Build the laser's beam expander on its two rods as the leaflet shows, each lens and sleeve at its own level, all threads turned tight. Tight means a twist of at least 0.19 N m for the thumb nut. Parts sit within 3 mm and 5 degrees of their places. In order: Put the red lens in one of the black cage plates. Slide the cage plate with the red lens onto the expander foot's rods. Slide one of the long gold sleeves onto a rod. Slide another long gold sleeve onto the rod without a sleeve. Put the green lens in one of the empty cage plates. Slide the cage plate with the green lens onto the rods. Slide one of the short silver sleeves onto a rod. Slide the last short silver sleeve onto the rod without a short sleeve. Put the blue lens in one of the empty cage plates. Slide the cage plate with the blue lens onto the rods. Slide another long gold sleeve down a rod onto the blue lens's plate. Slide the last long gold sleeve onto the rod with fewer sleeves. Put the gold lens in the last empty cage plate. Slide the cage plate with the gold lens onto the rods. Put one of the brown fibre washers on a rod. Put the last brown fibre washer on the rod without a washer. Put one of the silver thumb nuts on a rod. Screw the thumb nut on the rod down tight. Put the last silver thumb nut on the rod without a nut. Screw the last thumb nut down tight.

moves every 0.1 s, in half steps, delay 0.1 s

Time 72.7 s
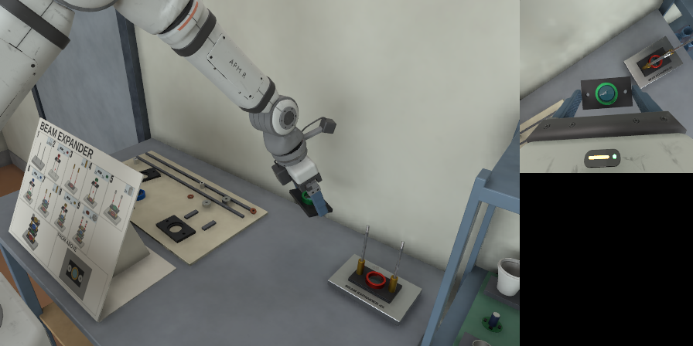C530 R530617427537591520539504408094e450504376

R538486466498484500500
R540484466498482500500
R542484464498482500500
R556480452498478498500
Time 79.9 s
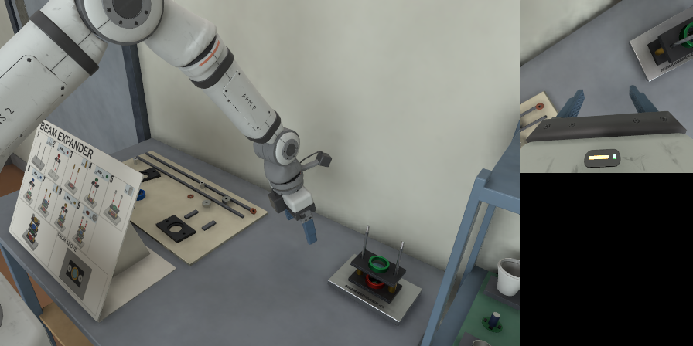C530 R523637429527596512540500408080e456514384

R425508577496530510460
R425508577498530510463
R425506579498530510500
R425508579498530510500
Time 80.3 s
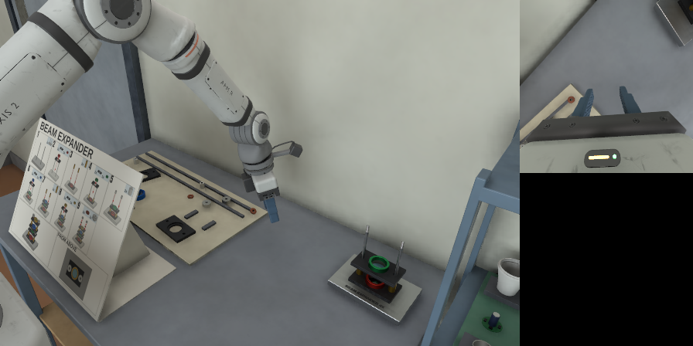C530 R507639446522598504518500402044e448517395

R425508579500530510500
R425508577500528510500
R425508577500528510500
R425508577503530509500
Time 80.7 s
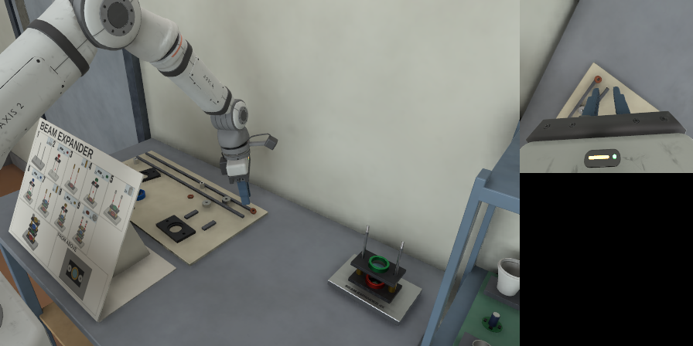C530 R490641462515599499497500400025e441522406

R425508577503530509500
R425508577502528511500
R427508579502528511500
R427508577505528509500
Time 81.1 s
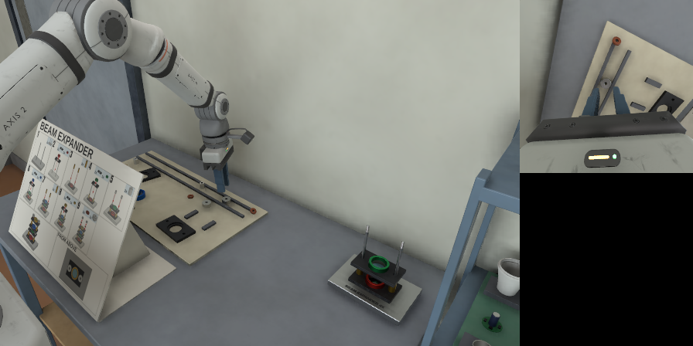C530 R474642479507600498475500403025e434529415

R430508572505528507500
R447516554503520507500
R468524533501512504500
R486518514502506502500
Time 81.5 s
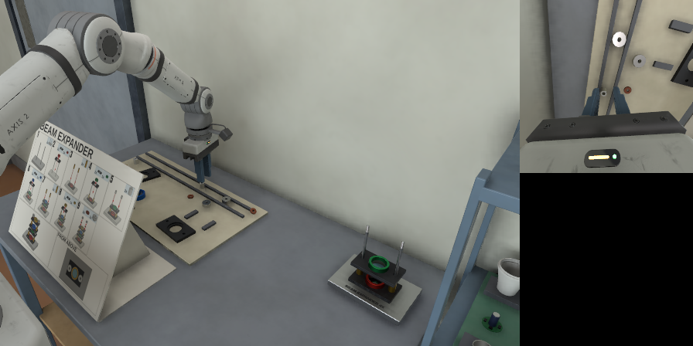C530 R460645494501600499457500410025e428537422

R495506505
hold
hold
R500508498
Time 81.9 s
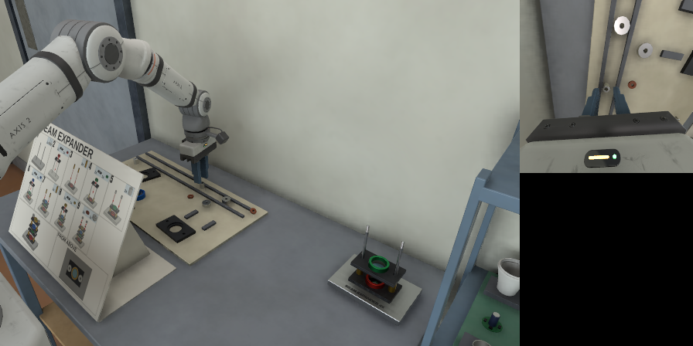C530 R458647496500600500455500411025e428540423

R500514500502500500500
R500518500
R502516500
R500510500
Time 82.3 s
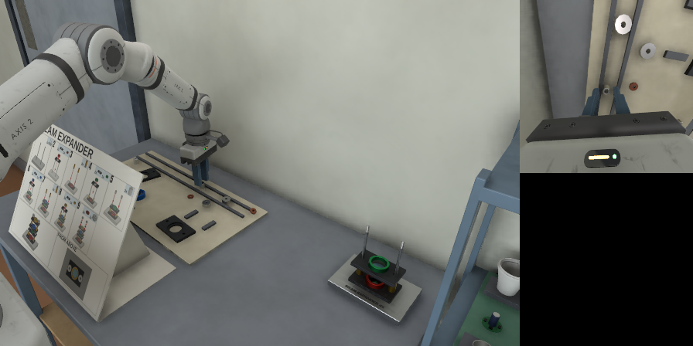C530 R458650496500600501455501411025e428541423

hold
hold
R500498500500500500475
hold
hold
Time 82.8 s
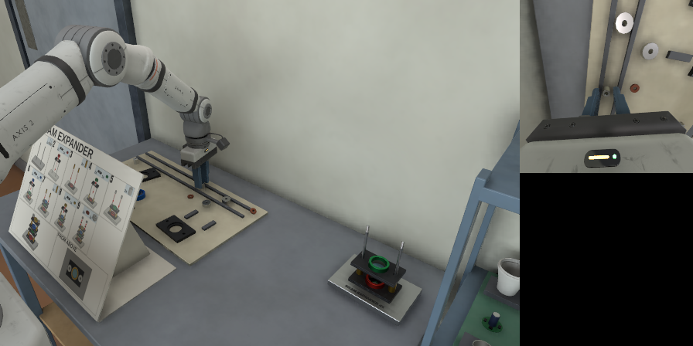C530 R458651496500600501455501411025e428542424

hold
hold
hold
hold
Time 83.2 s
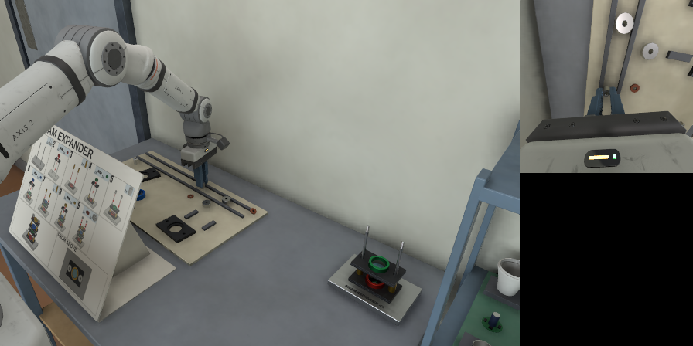C530 R458651496500600501455501411013e428542424

hold
R500476498
R505452495
R528442474
R553452450
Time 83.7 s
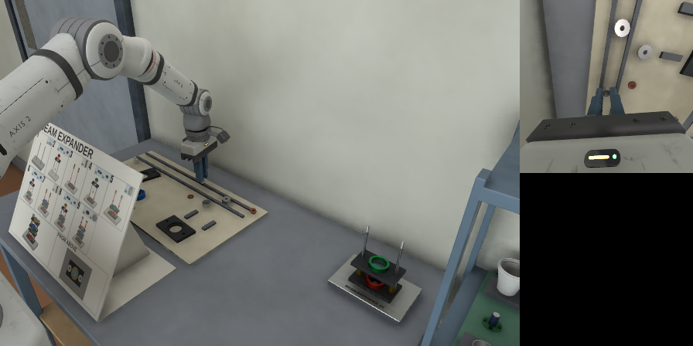C530 R459645495500600501455501411013e428538422

R569462434500502500500
R574468429
R576472429500502500500
R576474429
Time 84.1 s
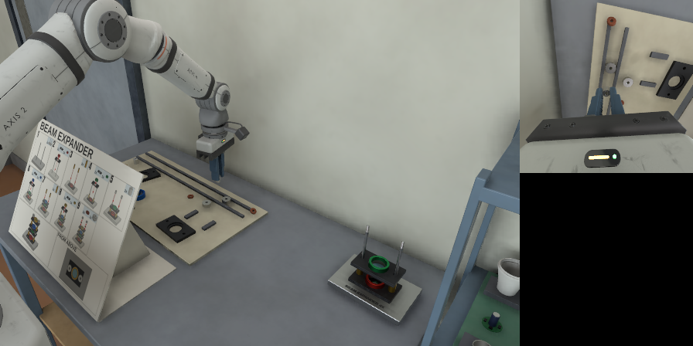C530 R474637481500600501454501411013e434528414

R576476427498502500500
R576474427
R576474429
R576474429500502500500
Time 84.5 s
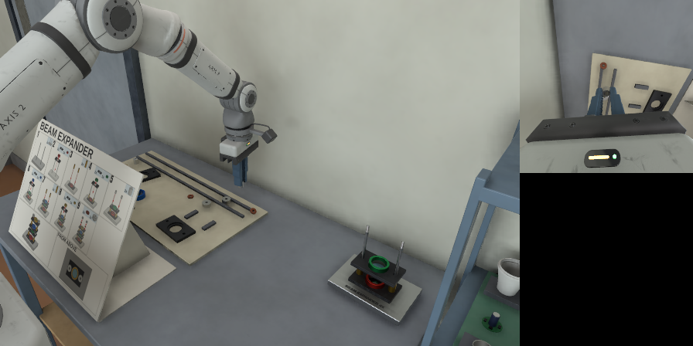C530 R490631466500600501453501412013e442522405

R576474429
R576474429500502500500
R576476429
R576476429498502500500
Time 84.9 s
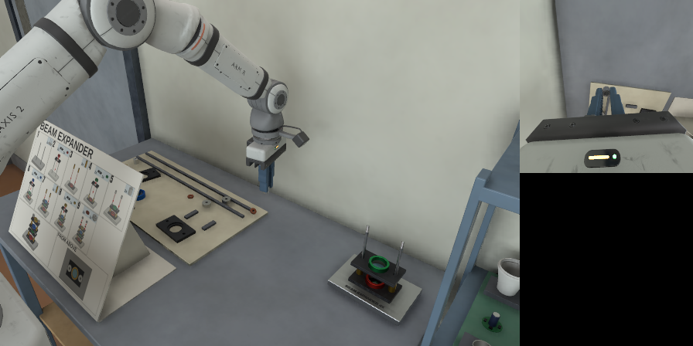C530 R507626451500600501452501412013e450519396

R576474427
R578474429500502500500
R576474429
R576474429
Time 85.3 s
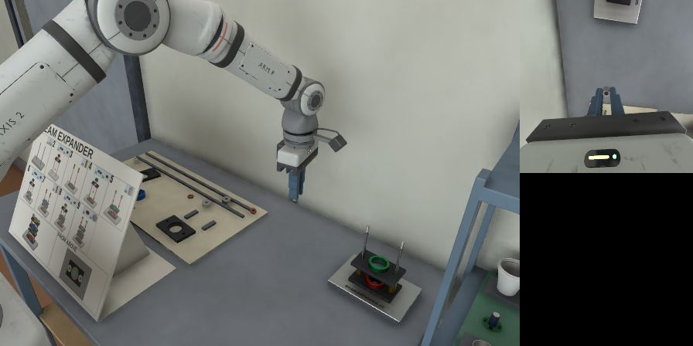C530 R524621436500600501451501413013e457519387

R576474429
R576476429500502500500
R576476427
R576476427498502500500
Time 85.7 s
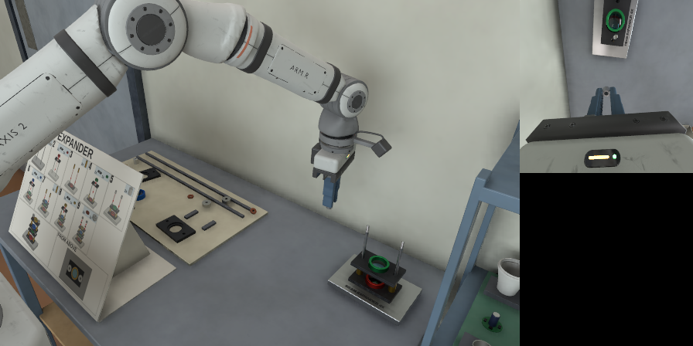C530 R538616422500600501450501413013e464521379

R578474429
R578476429500502500500
R576476429
R572476432500502498500
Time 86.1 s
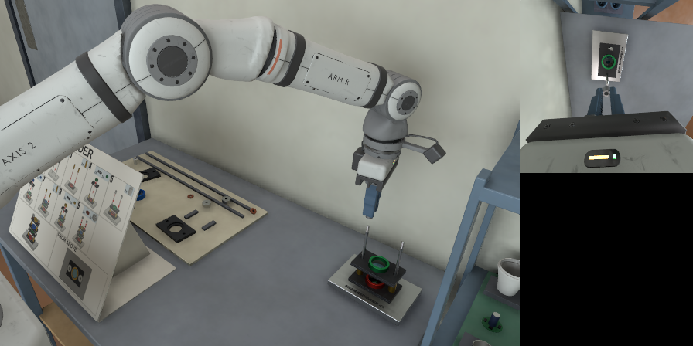C530 R557610405500600501449500414013e473528371

R559480447
R543486460
R522494477
R507498493
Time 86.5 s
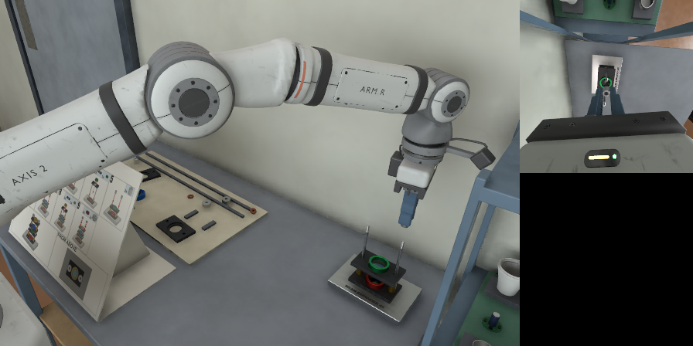C530 R568606395500600501448501414013e480537365

hold
hold
hold
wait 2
R498516500
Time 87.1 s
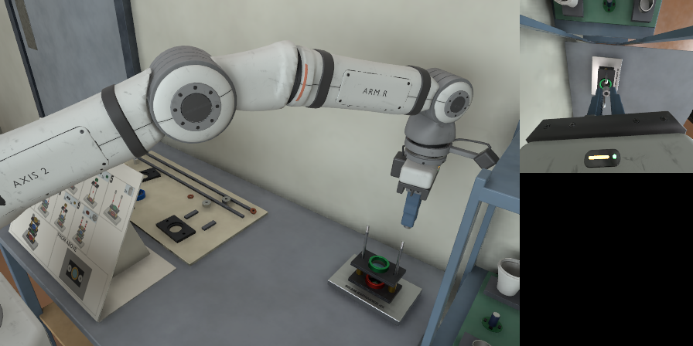C530 R568606394500600500448501414013e480539365

R498534500
R498540500
R498534500
R498524500
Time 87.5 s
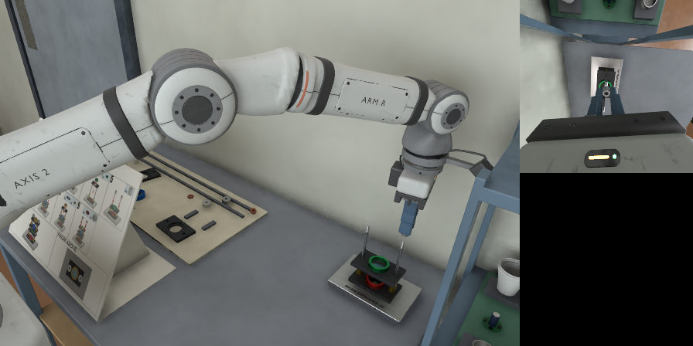C530 R568612394500600500448501414013e481540365

R500516500
R500508500
hold
hold
